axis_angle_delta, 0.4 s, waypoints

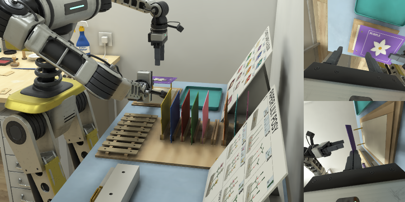R 210 309 78, -20 97 -16, 3 -16 -99, 0. L 181 460 126, 0 0 -100, 20 -98 0, 70. Base. Camera 853 -1041 585, -40 84 -36, 91 42 -1

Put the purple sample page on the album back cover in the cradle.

right position: -0.4 0.0 -1.0; rotation: -0.94 0.34 0.00 0.5; gripper: 0.0
left position: 0.0 0.0 0.0
base: 0.0 0.0 0.0
